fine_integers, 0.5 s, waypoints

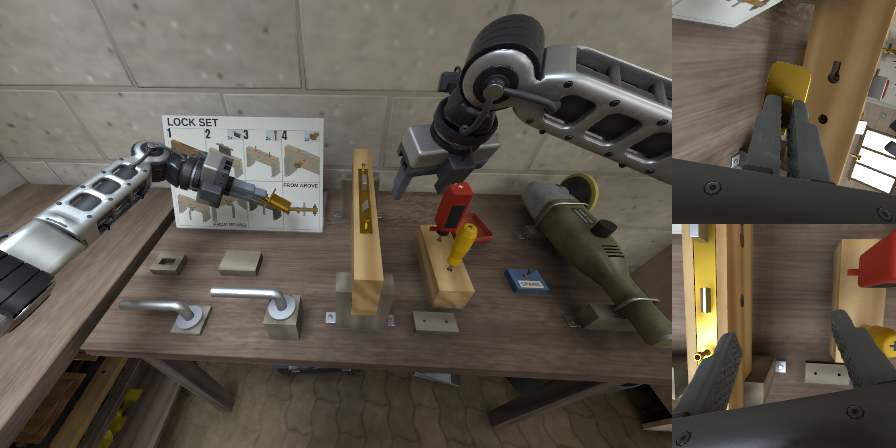R 474 -125 1088, 35 8 -93, 23 -97 0, 68. L 575 191 986, 14 -86 -48, -6 -50 87, 7. Base. Head 2 44. Camera 122 3 1341, 72 2 -69, 3 -100 0
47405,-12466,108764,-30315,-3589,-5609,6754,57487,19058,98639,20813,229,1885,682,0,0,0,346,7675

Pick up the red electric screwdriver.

51041,-22507,108050,-30927,715,-5957,6754,57461,19076,98647,20804,228,1886,4,17,-10,-4,343,7674
